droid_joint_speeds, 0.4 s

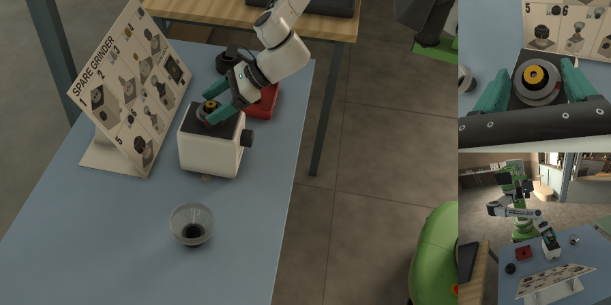R joints 13 102 -97 102 -130 54 72, 847 374 191, 65 47 -60, 59 -81 0, 72. Torso joints 311. Camera 424 1096 981, 30 -58 -75, -89 -46 0

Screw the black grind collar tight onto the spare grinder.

[0.02, 0.11, 0.02, -0.03, 0.18, -0.04, -0.11, 0.23, 0.001]
